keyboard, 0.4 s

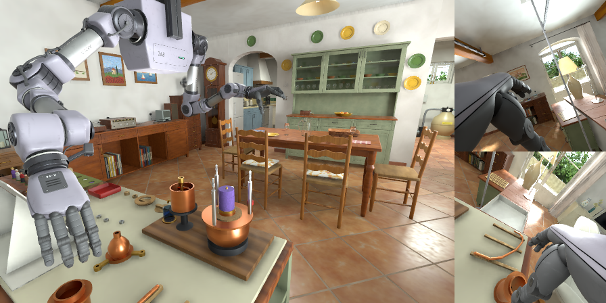R -280 259 362, 1 100 1, 74 0 -67, 86, tips 15 -2 124, 25 101 126, 5 97 125, -15 97 122, -38 96 106. L 209 41 1068, 42 71 -57, -71 65 28, 96, tips 15 12 123, 26 -105 124, 5 -106 125, -16 -106 122, -40 -102 103. Base. Camera 467, 0 25 97, 100 1 0

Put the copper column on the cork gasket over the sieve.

R> a21 f56 s17 e4 x2 index 0 -2 0
